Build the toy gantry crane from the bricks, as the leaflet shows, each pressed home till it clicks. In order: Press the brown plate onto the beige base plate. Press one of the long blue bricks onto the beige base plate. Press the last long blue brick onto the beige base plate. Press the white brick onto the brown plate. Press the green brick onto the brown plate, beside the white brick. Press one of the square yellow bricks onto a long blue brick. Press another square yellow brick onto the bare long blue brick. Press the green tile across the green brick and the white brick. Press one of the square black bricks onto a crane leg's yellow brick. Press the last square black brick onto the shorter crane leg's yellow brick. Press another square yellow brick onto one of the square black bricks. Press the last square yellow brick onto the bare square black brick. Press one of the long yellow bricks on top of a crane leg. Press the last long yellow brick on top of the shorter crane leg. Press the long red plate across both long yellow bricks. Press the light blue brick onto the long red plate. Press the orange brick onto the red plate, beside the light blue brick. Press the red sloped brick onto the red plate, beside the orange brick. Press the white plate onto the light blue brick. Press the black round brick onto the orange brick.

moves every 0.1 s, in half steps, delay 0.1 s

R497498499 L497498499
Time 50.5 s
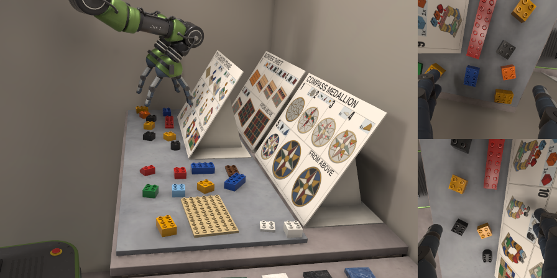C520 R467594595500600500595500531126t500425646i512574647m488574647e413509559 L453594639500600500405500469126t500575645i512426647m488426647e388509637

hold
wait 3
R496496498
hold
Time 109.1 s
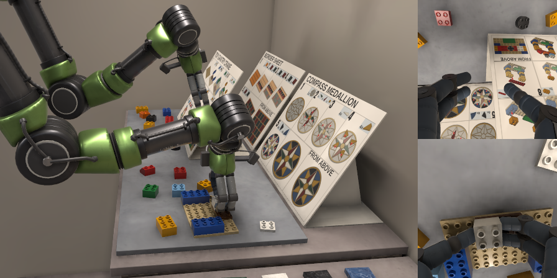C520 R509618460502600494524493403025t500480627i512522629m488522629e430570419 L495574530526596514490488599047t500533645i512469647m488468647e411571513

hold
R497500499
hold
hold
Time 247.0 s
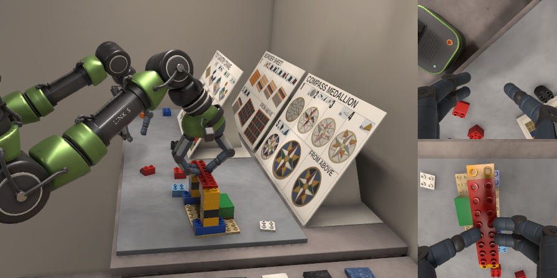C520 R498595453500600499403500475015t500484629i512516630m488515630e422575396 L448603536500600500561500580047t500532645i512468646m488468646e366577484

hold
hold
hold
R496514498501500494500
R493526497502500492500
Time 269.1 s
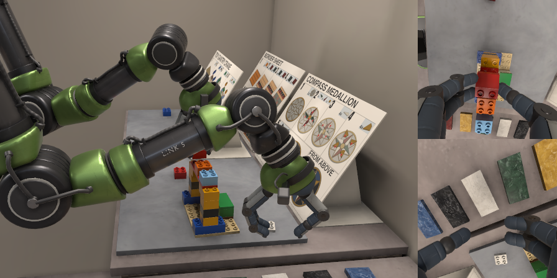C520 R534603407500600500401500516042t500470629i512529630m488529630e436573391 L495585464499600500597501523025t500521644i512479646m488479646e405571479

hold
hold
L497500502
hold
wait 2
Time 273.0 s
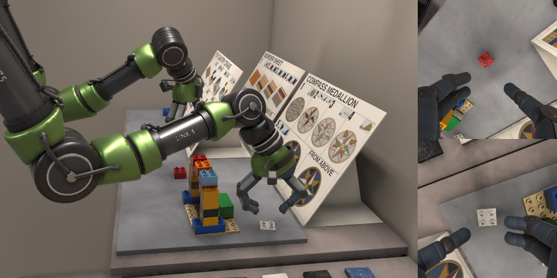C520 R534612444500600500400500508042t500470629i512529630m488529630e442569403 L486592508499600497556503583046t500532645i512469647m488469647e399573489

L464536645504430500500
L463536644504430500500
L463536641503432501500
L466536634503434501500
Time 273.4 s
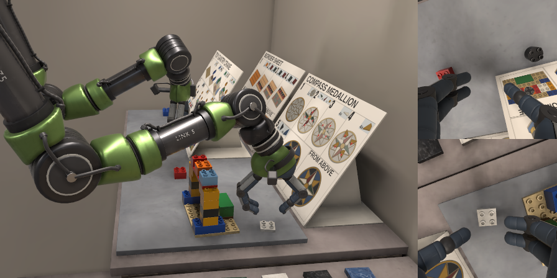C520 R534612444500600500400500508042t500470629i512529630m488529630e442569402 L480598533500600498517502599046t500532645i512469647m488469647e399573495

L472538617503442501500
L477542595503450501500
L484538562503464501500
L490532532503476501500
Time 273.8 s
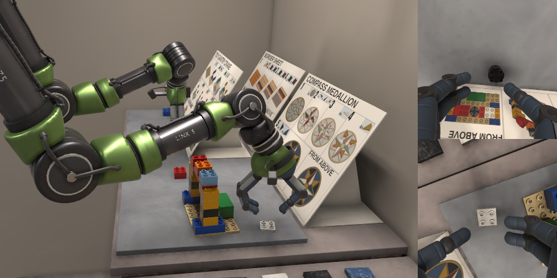C520 R534612444500600500400500508042t500470629i512529630m488529630e442569402 L476606554500600499480501598046t500532645i512469647m488469647e403571502

L494518513503488501500
L497508502
hold
hold
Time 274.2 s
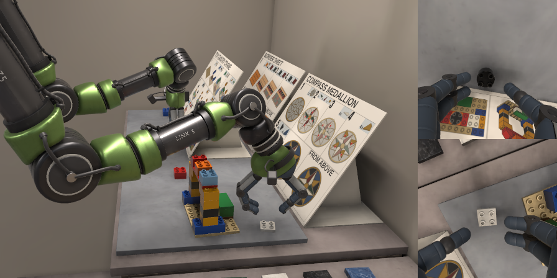C520 R534612444500600500400500508042t500470629i512529630m488529630e442569402 L475609556500600500474500597046t500532645i512469647m488469647e403571503

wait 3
R498498497 L501498497
R500498496
L501498497
hold
hold
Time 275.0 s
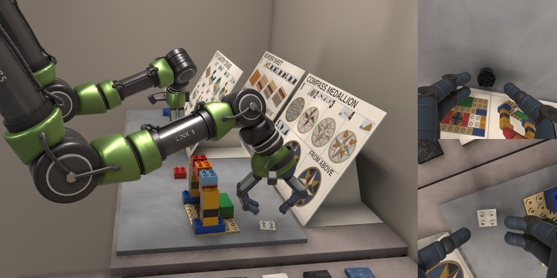C520 R534612443500600500400500508042t500470629i512529630m488529630e442569402 L475609556500600500474500597046t500532645i512469647m488469647e403571503

R496520500500498500500t500504500i500496500m500496500 L499498498
R493540500t500505500i500495500m500495500
R493546500i500495500m500495500
R496534498t500505500i500495500m500495500
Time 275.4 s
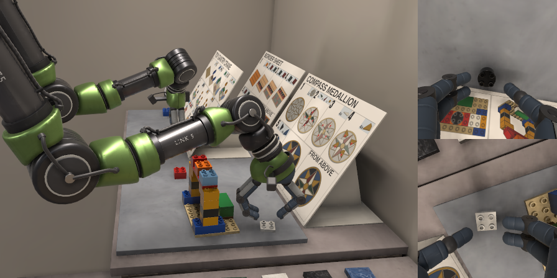C520 R533616443500600500400500507035t500474629i512526630m488525630e441570402 L476609556500600500475500597046t500532645i512469647m488469647e403571503

R499518498t500505500i500495500m500495500
Ri500495500m500495500
Rt500505500i500495500m500495500
Rt500505500i500495500m500495500
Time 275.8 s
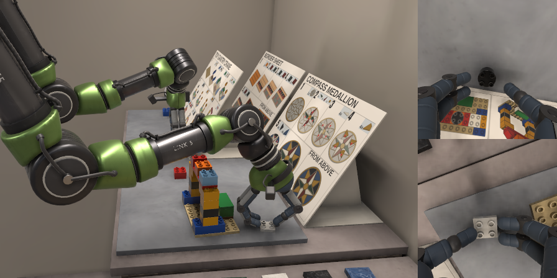C520 R533620443500600500400500507024t500479629i512520630m488520630e441570402 L476609556500600500475500597046t500532645i512469647m488469647e403571503

Ri500495500m500495500
Rt500505500i500495500m500495500
Rt500505500i500495500m500495500
Rt500500501i500499500m500500501
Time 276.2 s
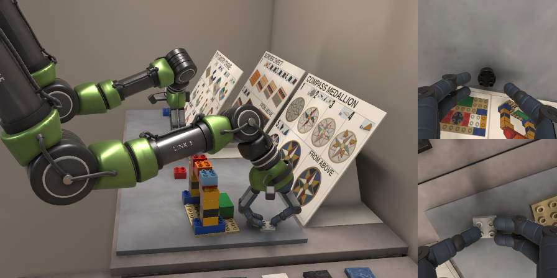C520 R533620443500600500400500507015t500484630i512515631m488515631e440570402 L476609556500600500475500597046t500532645i512469647m488469647e403571503

Rt500502499i500498499m500498499
R497498499t500504497i500497498m500497498
R497486499t500506496i500496497m500496497
R497468499500498500500
R489442497500494500500i500495498m500495498
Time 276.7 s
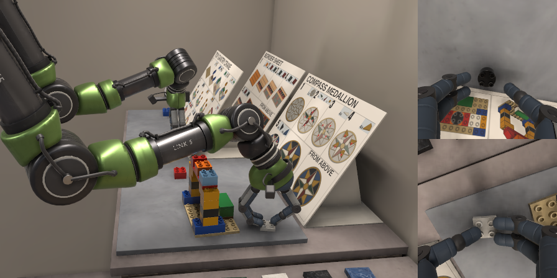C520 R533619443500600500400500507014t500484630i512515631m488515631e440570402 L476609556500600500475500597046t500532645i512469647m488469647e403571503

R477420498500488500500m500495498
R457410496500484500500
R443408496500482500500
R427412494498482501500
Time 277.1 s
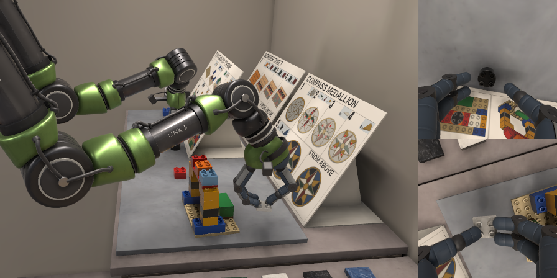C520 R529605443500600500400500500014t500484630i512515631m488515631e439571401 L476609556500600500475500597046t500532645i512469647m488469647e403571503

R420416493498480501500
R413422493498480501500
R410426492498480501500
R413434493498482501500
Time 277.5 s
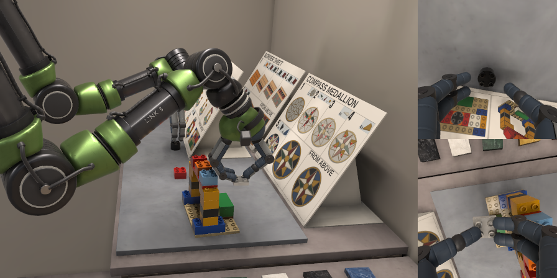C520 R515591442501600499401501488014t500484630i512515631m488515631e432573399 L476609556500600500475500597046t500532645i512469647m488469647e403571503

R418446493498484501500
R436472495499488503500
R456496497499490503500
R477508498
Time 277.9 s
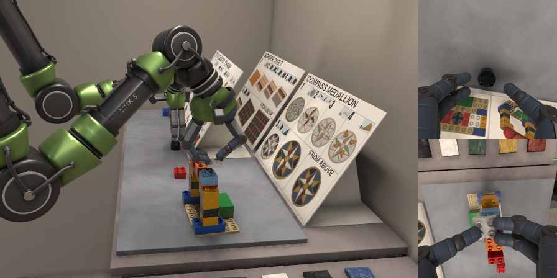C520 R502583442501600499402501479014t500484630i512515631m488515631e426575396 L475609556500600500475500597046t500532645i512469647m488469647e403570503

hold
hold
hold
R499508498500498500500t500507496 L498520497t500496500i500504500m500505500
R502514499t500508495i500494497m500494497 L498540497t500495500i500505500
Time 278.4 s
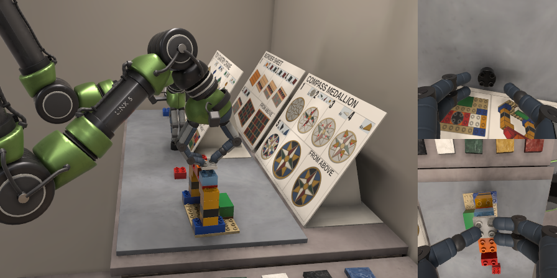C520 R500584441500600498403500477014t500484630i512515631m488515631e424575395 L476609556500600500475500597046t500532645i512469647m488469647e404570503

R501518497501496497500 L498546497t500495500m500505500
R501514497 L499534498t500495500i500505500m500505500
R498510497 L499518498t500495500i500505500m500505500
R496506498500500500500 L499508498t500495500i500505500m500505500
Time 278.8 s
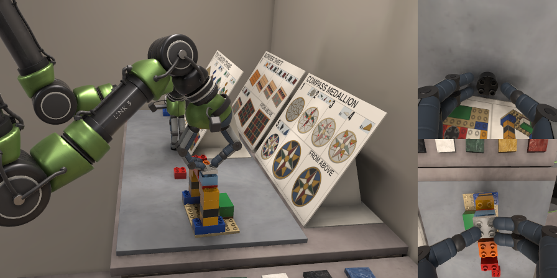C520 R500587441501600498403501475014t500484629i512515631m488515631e423575394 L476616556500600500475500597036t500527645i512473646m488474647e403571502

R496512498 Lt500495500i500505500m500505500
R496520498 Lt500495500i500505500m500505500
R496524498 Lt500499500i500505500m500502500
Lt500499500i500501500
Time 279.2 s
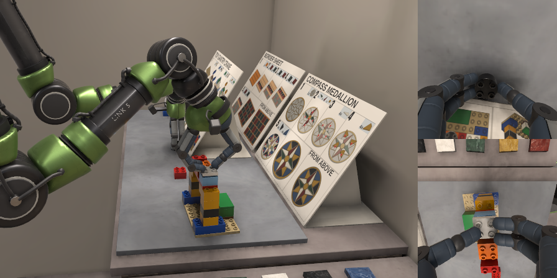C520 R500588441501600499403501475014t500483629i512515630m488515630e422576393 L476617556500600500475500597026t500522646i512479647m488479647e402571502

R497508499 Lt500494498i500503499m500505498
R497500499 Lt500490496i500505498m500508497
R497498499 Lt500488495i500508497m500509497
R497498499 Lt500489496
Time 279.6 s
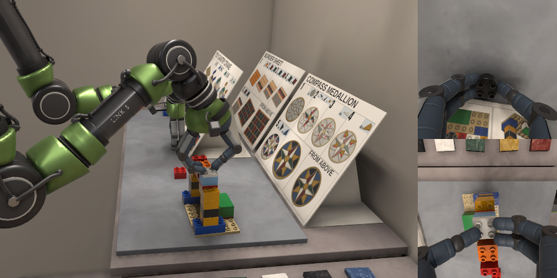C520 R500588441501600499403501475015t500483628i512515630m488515630e422576393 L476617556500600500475500597024t500521645i512480647m488480647e403571502

Lm500509497
Lt500490497
hold
hold
R499498498t500507497i500495498m500495498 L499482498500502500500
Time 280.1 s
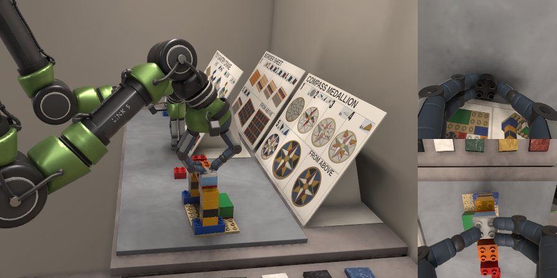C520 R500588441501600498403500475014t500483629i512515631m488515630e422576393 L476617556500600500475500597023t500520645i512480646m488480647e402571502

R499496498t500503499i500498499m500498499 L497464492500506500500t500482493i500514495m500516495
R499494498t500499500i500501500m500501500 L499446468500518500500t500472486i500523490m500524490
R499490498t500498500i500502500m500502500 L497440436500532500500t500469484i500525489m500527488
R499478498t500496500i500504500m500504500 L498440400499546498500
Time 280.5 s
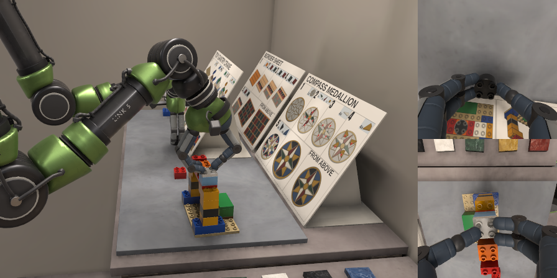C520 R500588441501600498403500475016t500483629i512516631m488516630e422576394 L476609551500600500484500599021t500519644i512480646m488480646e401572500

R499468494500502500500t500494500i500507500m500507500 L497446375497554499500t500471485
R497470469500510500500 L497450360498558501500
R494486438500518500500t500496500 L500454354498560501500i500525489
R493518405501526502500 L506454352498560501500
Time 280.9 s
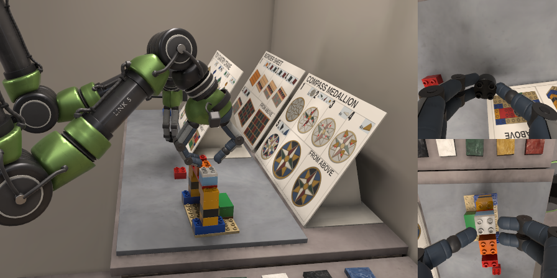C520 R500583439501600498402500478027t500478629i512522631m488522630e424575395 L475601531500600500513500599021t500519644i512480646m488480646e395574494

R491548383501532502500 L512454353497560502500
R490568374500536500500 L519454353497560502500
R488572375500536500500 L527454355496560500500
R488566387502534499500 L538454358496560500500
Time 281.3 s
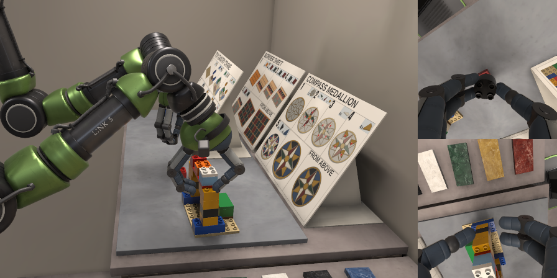C520 R499592419500600499400500498029t500476629i512523631m488523630e415577387 L477593506499600499548501588021t500519644i512480646m488480646e392575489

R491556402500528500500 L547454360496560500500
R494544426499522498500 L553454363498560501500
R496530448499514498500 L560454366498560501500
R496516472499508498500 L562454369498560501500
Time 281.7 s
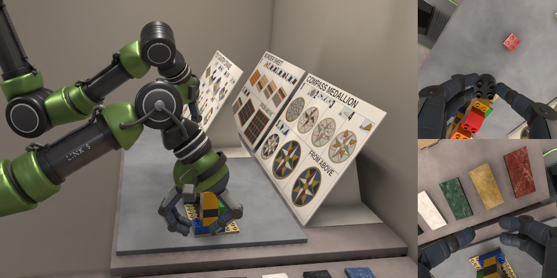C520 R497601403500600500401500514029t500476629i512523631m488523630e404577382 L485585481497600499576502565021t500519644i512480646m488480646e399573484

R497506488 L561458375497556502500
L553470389498550501500
L544486409497542499500
L528502440497530499500
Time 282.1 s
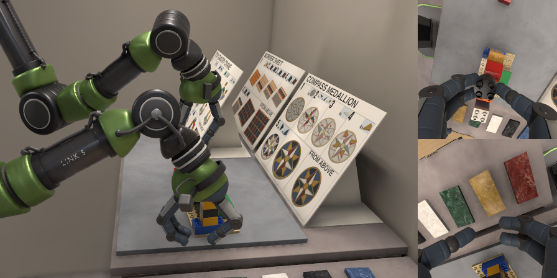C520 R497603400500600500401500516029t500476629i512523631m488523630e401577382 L496579459496600500593504537021t500519644i512480646m488480646e410568476

L515514467497520499500
L506514487
L501508497
hold
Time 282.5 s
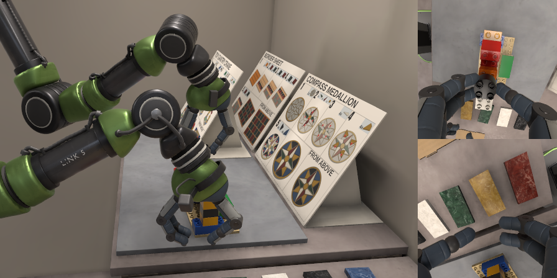C520 R497603400500600500401500516029t500476629i512523631m488523630e401577382 L499581453496600500597504525021t500519644i512480646m488480646e413567474

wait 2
Lt500472487m500528488
hold
R497498502 L497498502
L495498503
R497498502
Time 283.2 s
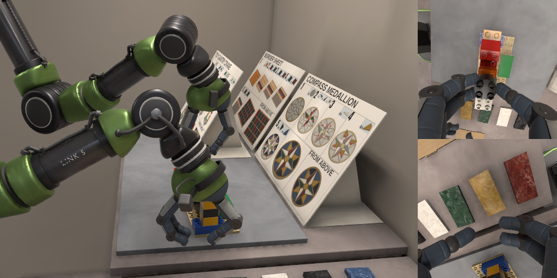C520 R497603400500600500401500516029t500476629i512523631m488523630e401577382 L499581453496600499597504525021t500519644i512481646m488480646e413567474

hold
hold
L499508503496502500500
L499516503493504500500
L499520503
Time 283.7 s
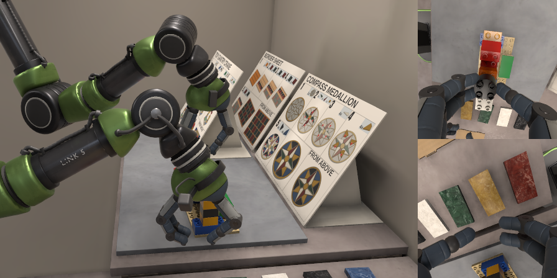C520 R497603400500600500401500516029t500476629i512523631m488523630e401577382 L499581453496600499597504525021t500519644i512481646m488480646e412567474

L498514501
L497508499
L496506500
L494514501
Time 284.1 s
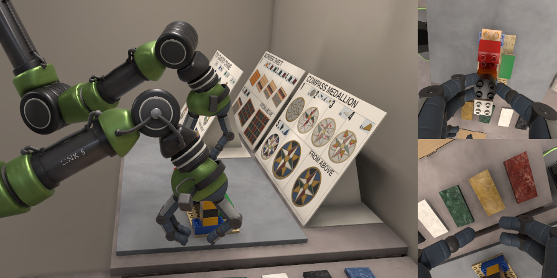C520 R497603400500600500401500516029t500476629i512523631m488523630e401577382 L499584454496600496597505524021t500519644i512481646m488480646e411568475

L494522501
L494524501
hold
L497510502
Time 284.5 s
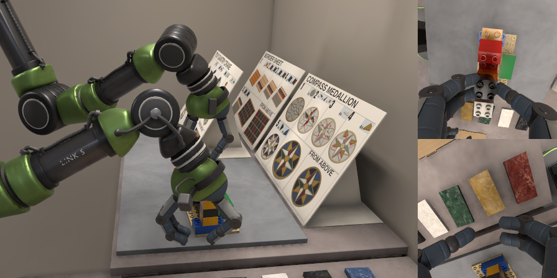C520 R497603400500600500401500516029t500476629i512523631m488523630e401577382 L499585454497600496597504524021t500519644i512481645m488480646e410568476

L498502501t500470484i500524490m500526489
L498500501
hold
hold
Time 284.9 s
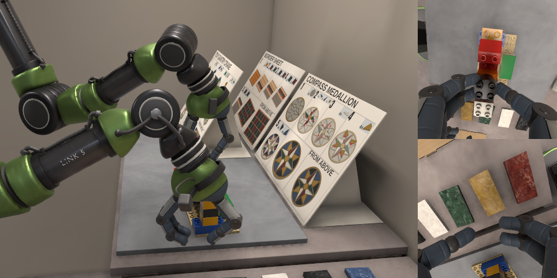C520 R497603400500600500401500516029t500476629i512523631m488523630e401577382 L499585454496600496597505524021t500519644i512481646m488480646e411568475

hold
Lt500484494i500513496m500514496
L498498501t500499500i500501500m500501500
L498496501t500501500i500499500m500499500
L498494501t500502500i500498500m500498500
L496480500t500503500i500497500m500497500
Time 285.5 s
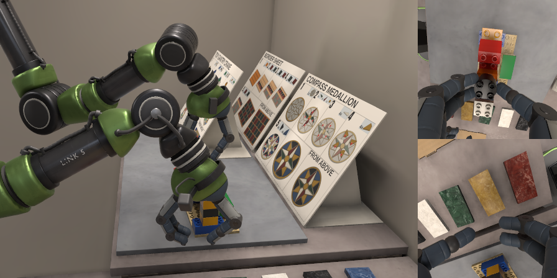C520 R497603400500600500401500516029t500476629i512523631m488523630e401577382 L499585454496600496597505524025t500521644i512479646m488478647e411568475

L492464503t500508500i500492499m500491499
L471446506t500514501i500488500m500488499
L445438513t500511501m500490500
L408442522
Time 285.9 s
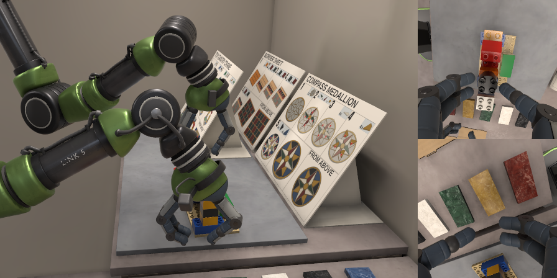C520 R497603400500600500401500516029t500476629i512523631m488523630e401577382 L498580454496600496597505524039t500528645i512472646m488471646e412567475

L383452531m500498500
L376462533
L386470529
L412478522
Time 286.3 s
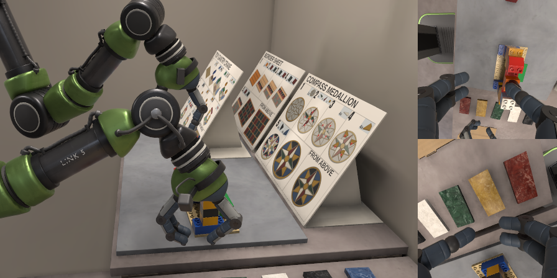C520 R497603400500600500401500516029t500476629i512523631m488523630e401577382 L480571459497600496597504524051t500535645i512466646m488466647e403571477

L437486516
L466492510
hold
L494498501
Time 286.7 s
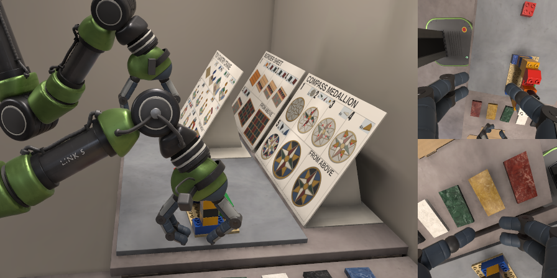C520 R497603400500600500401500516029t500476629i512523631m488523630e401577382 L468568462496600496597504524051t500535645i512466646m488466646e396574480

Lt500501500
hold
hold
hold
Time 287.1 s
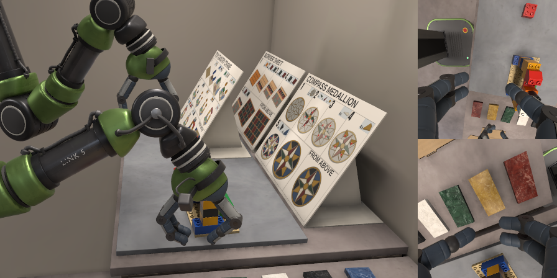C520 R497603400500600500401500516029t500476629i512523631m488523630e401577382 L467568462496600496597505524052t500535645i512466646m488466646e396574480

hold
hold
hold
hold
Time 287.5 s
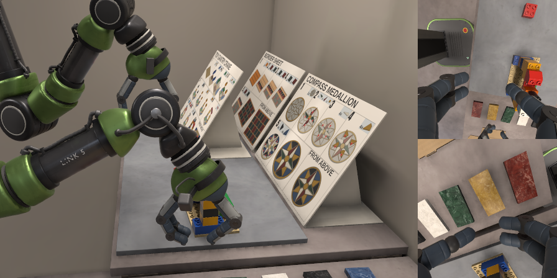C520 R497603400500600500401500516029t500476629i512523631m488523630e401577382 L467568462496600496597505524052t500535645i512466646m488466646e396574480

done
